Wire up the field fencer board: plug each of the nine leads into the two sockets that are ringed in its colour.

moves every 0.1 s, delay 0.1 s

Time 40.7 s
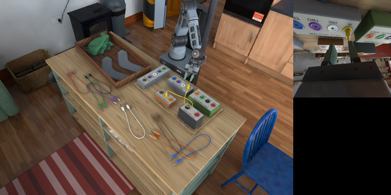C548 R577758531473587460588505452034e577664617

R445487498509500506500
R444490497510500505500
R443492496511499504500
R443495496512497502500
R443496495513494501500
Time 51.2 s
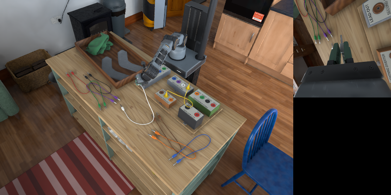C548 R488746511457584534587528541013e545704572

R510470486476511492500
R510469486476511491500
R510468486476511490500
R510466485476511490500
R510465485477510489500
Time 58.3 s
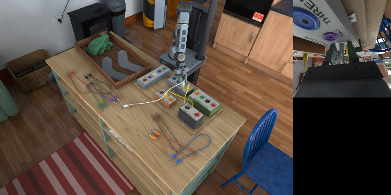C548 R573772537520586453593499537030e570664615

R473463504504493509500
R460477492507488515500
R451488482509486520500
R449494480510484522500
R447498478510483523500
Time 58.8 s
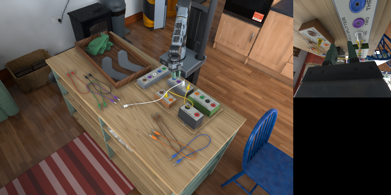C548 R555757535506593465583515554030e569663622

R446500476510483524500
R448500476510483523500
R447501476510483523500
R447503476510483523500
R447505476510483523500
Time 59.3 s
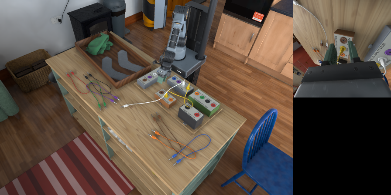C548 R526757523475595480551531580034e563668605

R448506476509483523500
R448508476509483523500
R449509476509483523500
R449511475510483523500
R450512475510483522500
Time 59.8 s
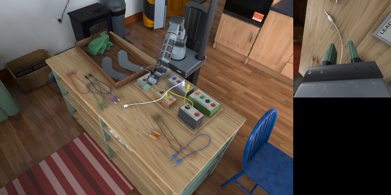C548 R498761510443580483510528596034e555679590

R451513475509484522500
R451514475509483522500
R452516476509484521500
R461519480508486517500
R473522486505490513500
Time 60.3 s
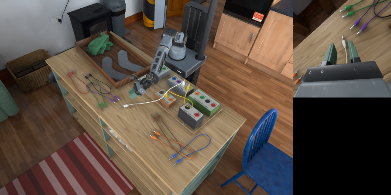C548 R472767498422558475475508597034e545695577

R484519491503493508500
R491514494502496505500
R496507497
hold
R499501500
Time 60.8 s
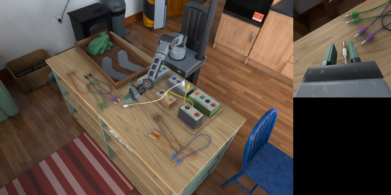C548 R465774494418550471466500594034e540706573

hold
R500500500
hold
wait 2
R500515500
R500528500
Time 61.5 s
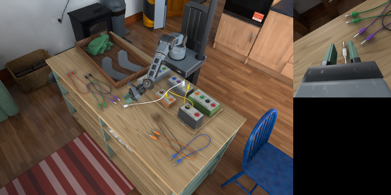C548 R465774494418550471466500594034e540706573

R500529499
R500520500
R500514500
R500511500
hold
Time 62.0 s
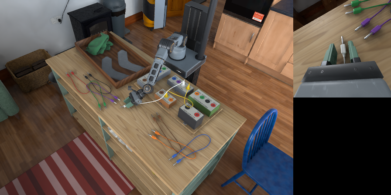C548 R465786494418550471466500594034e539713570

hold
hold
R500502501501500500466
hold
hold
hold
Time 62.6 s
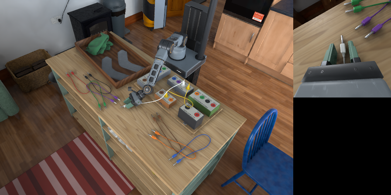C548 R465787494418550471466500594034e539714570

hold
hold
hold
hold
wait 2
R500480503500501499500
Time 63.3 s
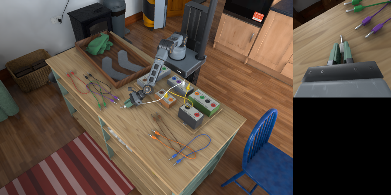C548 R466787494418550471466500594013e539714570

R501459507499502497500
R504452519496505493500
R508461532494510488500
R513472540493513483500
R517479544492515480500
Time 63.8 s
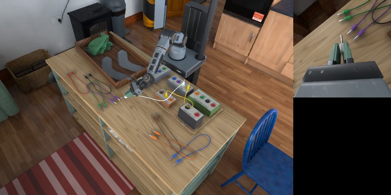C548 R468769504423559475477510597013e541697578

R519483545492516480500
R521484545492516480500
R524485543491516479500
R525487542491516479500
R526489539491516479500
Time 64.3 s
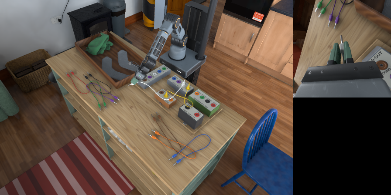C548 R479760527443580483512528595013e547678595

R527490538491516479500
R528491535491516479500
R528493533492516479500
R529495531492515479500
R529496529491515480500
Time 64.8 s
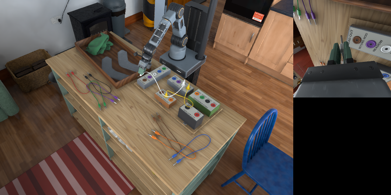C548 R494755546471594481550531581013e554667612

R529496527491516480500
R529497526491516479500
R527497524491516479500
R526497523491516479500
R525497522492515479500
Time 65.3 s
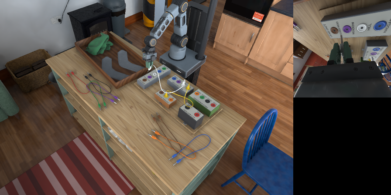C548 R509753560500595469580519557013e562663625

R523499520492514480500
R516512514494510486500
R509524508496507491500
R504523504498504495500
R502514502
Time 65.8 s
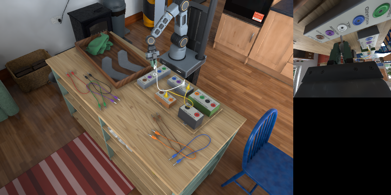C548 R518759568517588456593501538013e565662630

R502506501
R501502500500500499500
hold
hold
hold
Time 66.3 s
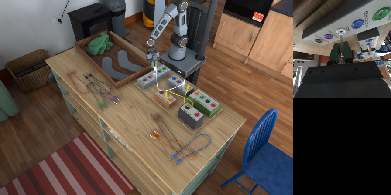C548 R519761568518588456593500537013e563662628

R501504500499500500500
R502508500498500499500
R501508500
R500507500
R500509500
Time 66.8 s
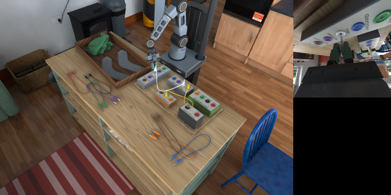C548 R519764568519587454593500537013e561663627

R500511500
R500508500
hold
hold
R501511500
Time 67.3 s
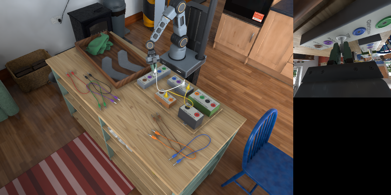C548 R519767568518587454593500537013e559663626

R501522500
R501524500
R501521500
R502514500
hold
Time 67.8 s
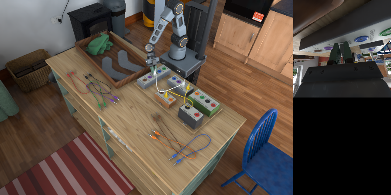C548 R519773568519586452593501537013e554665623

R502507500
R502502500503500500500
R502501500
hold
hold
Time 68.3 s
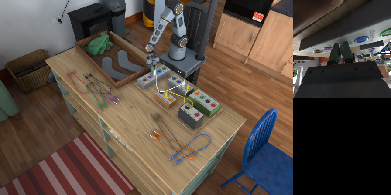C548 R519773568518586453593500537013e555665623

R501499500
R501498500
hold
R501499500501500500517
hold
hold
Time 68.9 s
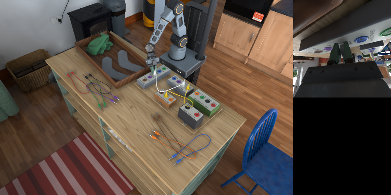C548 R519773568518587454593500537013e555665623

R501499500500499499500
hold
hold
hold
hold
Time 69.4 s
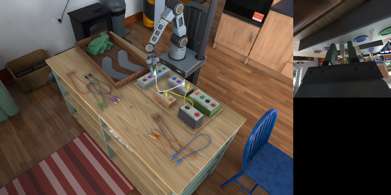C548 R519773568519587454593499537030e555665623

R494479506501499502488
R485461509503498504500
R471466501507494509500
R457483487511490514500
R449496478514487518500
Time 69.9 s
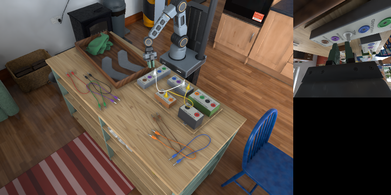C548 R510761569513591462590505544018e560663627

R448501476515486519500
R448502475514487519500
R448503474514487520500
R448502474514486520500
R448501474514486520500
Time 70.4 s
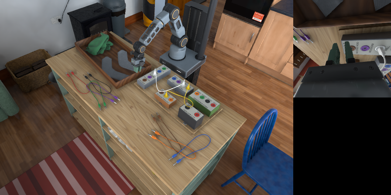C548 R482761556486598488571518568018e546670613

R448501474514487520500
R448501474515486520500
R448502473515486519500
R448502473514486520500
R448503473514486520500
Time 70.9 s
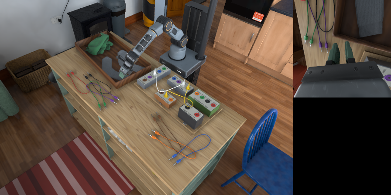C548 R454762542454588506545517588018e534684597

R449505473514486520500
R451513474513487518500
R455520476513488517500
R465526481510491514500
R475528486507493510500
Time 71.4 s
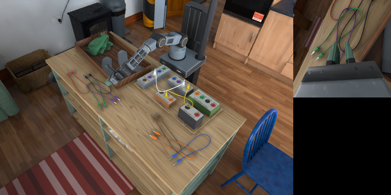C548 R428768529426566511519504598018e523709583

R485522492504495506500
R491513496502497504500
R496506498501498502500
hold
R500501499
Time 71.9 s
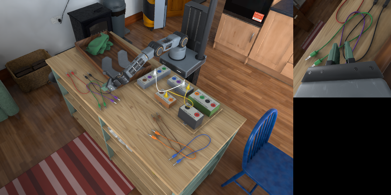C548 R422776526420559510512500599018e520725580

hold
hold
hold
R499512498
R498524496
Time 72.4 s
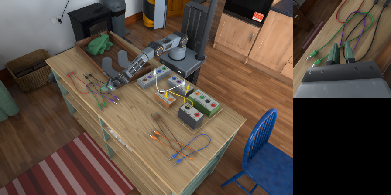C548 R422776525420559510512500599018e520726580

R498527496
R499519498500500501500
R500512500
R500509500
R500504500
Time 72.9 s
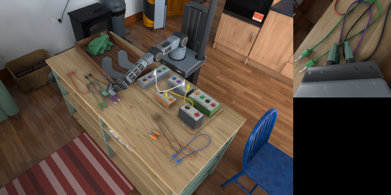C548 R422787524419558510512500599018e519737578

hold
hold
R500500500500500500482
hold
hold
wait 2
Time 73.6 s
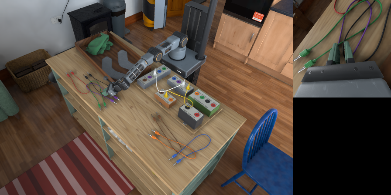C548 R422788524419558510512500599012e519737578

hold
hold
hold
R505483499501499499500
R510465498502498498500
R514454499502498498500
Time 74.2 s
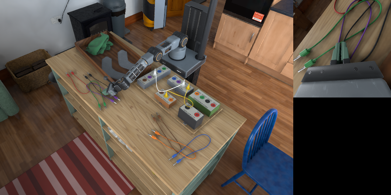C548 R422786524420559510512499599003e519734578

R513456500501497498500
R512456499500496498500
R511456499499495499500
R509455498499494499500
R509455499499493499500
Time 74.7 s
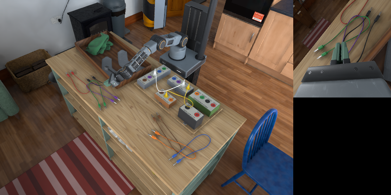C548 R429761523421561505505498600003e524710582

R508455499498492500500
R508456498498491501500
R509455497498490501500
R510455496497489501500
R513457493498487502500
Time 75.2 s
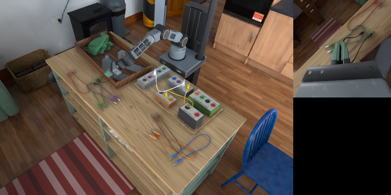C548 R434737522421560490489501599003e530694589

R517460488498485503500
R523468480499484503500
R528476473500483503500
R531484469500483503500
R532487468499484503500
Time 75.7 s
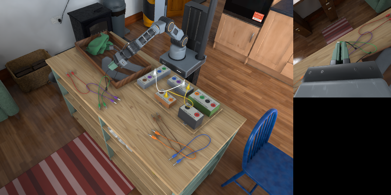C548 R444718513424556467462502592003e538683594

R533488467499485503500
R532488467499485503500
R532489467499486504500
R532489468499487504500
R533489467498488504500
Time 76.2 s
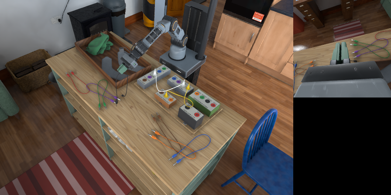C548 R462711496433551446437500578003e543681593

R533489467497489503500
R532489468497490503500
R531489469497491503500
R529490471496492502500
R525492475496494502500
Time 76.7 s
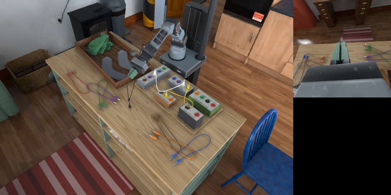C548 R479705478442544432423499564003e548683588

R517494483
R510496490499498500500
R505498496
R502499499
hold
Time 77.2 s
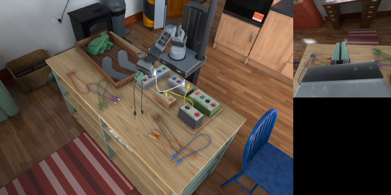C548 R488703470446541426419500559003e550686584

hold
hold
hold
hold
hold
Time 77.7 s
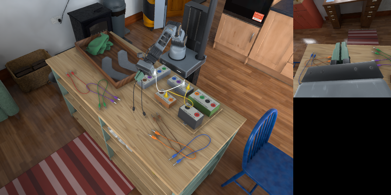C548 R488703470446541426419500559003e550686584

hold
hold
R497517507504501499500
R494535513507501497500
R493543517509502495500
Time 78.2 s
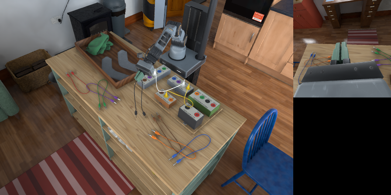C548 R488705471446543428420499560003e550685584

R493542519509503495500
R492540522508503495500
R490538525507504494500
R489535528506505494500
R488533529505505494500
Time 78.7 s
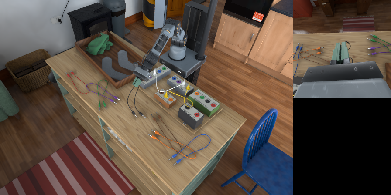C548 R483727482447558438423498563003e548683587

R488532530505505494500
R488531530505506494500
R489531529504507494500
R488533530504507494500
R488533529504506494500
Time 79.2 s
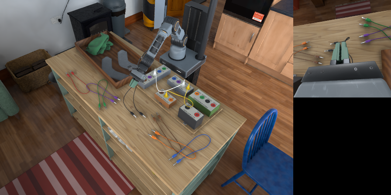C548 R477745498448568449430500571003e545681591

R488533529504506494500
R489533528504507494500
R489534528504507494500
R490534528504506494500
R490533527504506495500
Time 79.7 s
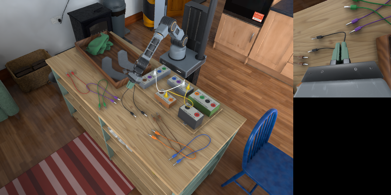C548 R471763514451577460439502579003e540683593

R489534527504506495500
R490535526504506495500
R490535526505505495500
R491532524505504496500
R494521516503503497500
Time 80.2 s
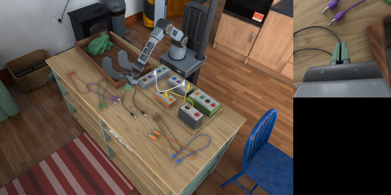C548 R465781528455585471448501585003e534688592

R498508506501501499527
hold
hold
hold
hold
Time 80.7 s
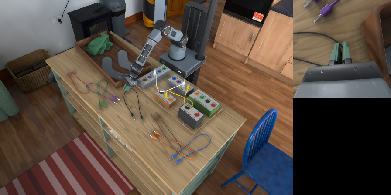C548 R464787532457586475450500587012e531690592

hold
hold
hold
R501480497497507497504
R503463494492515494500
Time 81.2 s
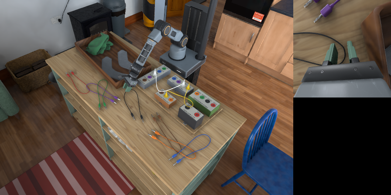C548 R464786532457587475451501587030e531690592

R505470491487523490500
R506489489483530486500
R506498486482534484500
R507498486483534484500
R508499485483533484500
